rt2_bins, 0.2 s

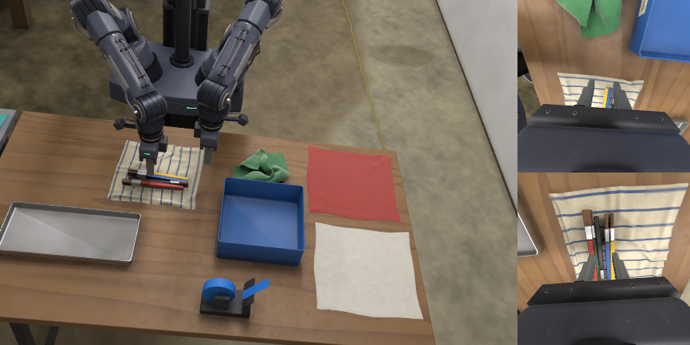R 529 -19 65, 0 0 -100, -100 1 0, 31. L 499 142 105, 0 0 -100, 100 0 0, 34. Base. Camera 1624 181 1248, -68 7 -73, -3 99 12

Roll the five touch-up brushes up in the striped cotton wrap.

0 139 116 126 128 128 128 183 151 113 118 128 128 128 175 128 128 128
